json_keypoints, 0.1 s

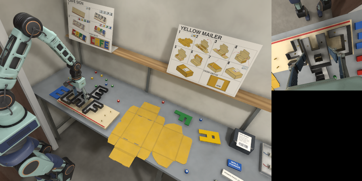R 444 -50 862, 0 0 -100, -1 100 0, 89. Base. Camera -151 -836 1760, 66 36 -66, 52 -85 5
{"arm": {"points": [444.4, -50.2, 981.7, 444.2, -104.5, 861.6, 443.7, 4.5, 861.8]}, "base": [0.0, 0.0, 0.000]}

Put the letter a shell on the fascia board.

{"arm": {"points": [442.9, -51.7, 972.7, 441.8, -101.0, 852.8, 441.2, -2.9, 852.6]}, "base": [0.0, 0.2, 0.000]}
